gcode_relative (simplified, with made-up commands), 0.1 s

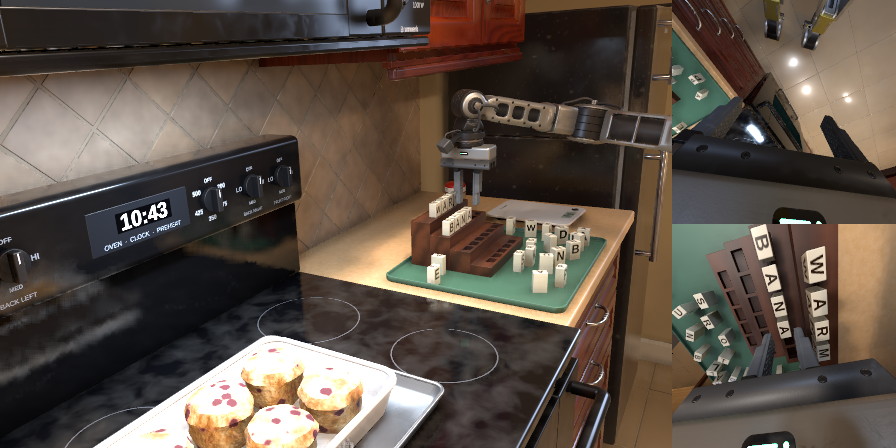R 425 -532 130, 0 0 -100, 66 -75 0, 29. L 280 -11 276, 0 0 -100, 0 100 0, 110. Camera 1006 612 470, -22 -93 -29, -97 25 -6

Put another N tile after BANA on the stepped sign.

T1 G91 G1 X-13.6 Y-6.4 Z0.9 A0.0 B-0.1 C0.5 S28.7
